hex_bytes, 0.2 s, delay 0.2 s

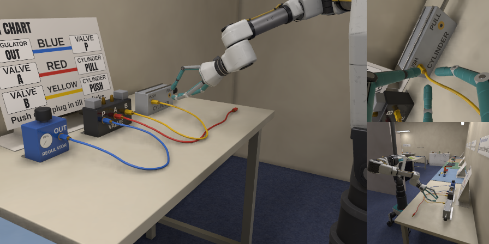R -21 298 1234, -70 53 47, 43 85 -31, 28, tips 0 -20 199, 17 10 200, -18 10 200. Base. Camera 392, 0 31 95, 100 -1 0

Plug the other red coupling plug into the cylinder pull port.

8798297B37E197A913D73800800800800800800800800800800800800
